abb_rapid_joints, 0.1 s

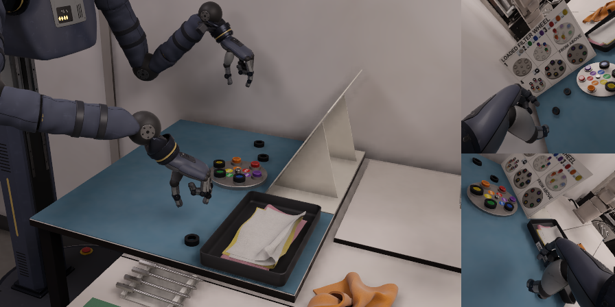R joints 50 44 -76 88 55 -38 11, 568 -171 67, 0 0 -100, 80 60 0, 30, tips 15 16 125, 15 77 125, 6 44 74, -10 41 66, -21 39 59. L joints 7 21 11 124 24 -95 4, 475 327 209, 0 0 -100, -100 -1 0, 27, tips 15 -18 125, 15 -76 126, 6 -43 74, -10 -40 66, -22 -39 59. Torso joints 771. Base. Camera 1059 -1116 670, -35 84 -41, 92 40 2
T_ROB_R: MoveAbsJ [50.4,43.8,-76.0,87.5,55.4,-38.1,10.7], vmax, fine, tool0;
T_ROB_R: g_MoveTo 29.5;
T_ROB_R: Set_thumb [14.8,16.0,124.5];
T_ROB_R: Set_index [14.9,77.2,125.4];
T_ROB_R: Set_middle [6.5,43.9,74.2];
T_ROB_R: Set_ring [-10.1,40.6,65.8];
T_ROB_R: Set_little [-21.2,39.3,59.1];
T_ROB_L: MoveAbsJ [7.5,21.4,11.0,123.6,23.6,-95.5,3.7], vmax, fine, tool0;
T_ROB_L: g_MoveTo 26.7;
T_ROB_L: Set_thumb [14.9,-17.9,124.5];
T_ROB_L: Set_index [14.8,-75.9,125.6];
T_ROB_L: Set_middle [5.9,-43.3,73.9];
T_ROB_L: Set_ring [-9.9,-40.4,66.0];
T_ROB_L: Set_little [-21.5,-38.7,59.5];
Set_torso [770.7];
Set_base [0.0,0.0,0.0];

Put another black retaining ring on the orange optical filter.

T_ROB_R: MoveAbsJ [51.5,45.3,-76.8,83.9,64.1,-35.6,0.5], vmax, fine, tool0;
T_ROB_R: g_MoveTo 29.7;
T_ROB_R: Set_thumb [14.9,15.2,124.6];
T_ROB_R: Set_index [14.9,77.3,125.4];
T_ROB_R: Set_middle [6.5,43.9,73.7];
T_ROB_R: Set_ring [-10.2,40.7,65.7];
T_ROB_R: Set_little [-20.9,39.2,59.1];
T_ROB_L: g_MoveTo 26.6;
T_ROB_L: Set_thumb [15.0,-18.2,124.4];
T_ROB_L: Set_index [14.7,-75.7,125.6];
T_ROB_L: Set_middle [5.9,-43.5,74.2];
T_ROB_L: Set_ring [-10.0,-40.5,65.1];
T_ROB_L: Set_little [-21.2,-38.5,59.5];
Set_base [-0.1,0.0,0.0];
